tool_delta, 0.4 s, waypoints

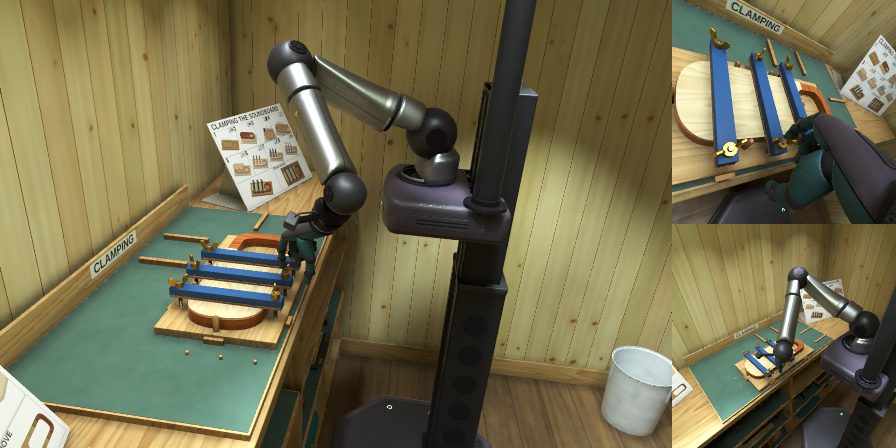R -55 533 946, 0 100 0, -68 0 74, 40, tips 15 16 124, 16 98 124, 7 43 74, -10 41 66, -21 40 59. Base. Camera 647, 2 41 91, 100 -5 0

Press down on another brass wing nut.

R449541490499501501491t500500500i500480501m500501499r500500500l499500499 B500500500
